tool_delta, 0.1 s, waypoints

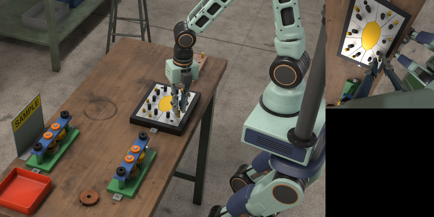R 92 1055 1358, -1 100 0, 94 1 35, 16. Base. Camera 1126, 2 62 79, 100 -3 0

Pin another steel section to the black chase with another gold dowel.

R500500485499500501500 B500500500
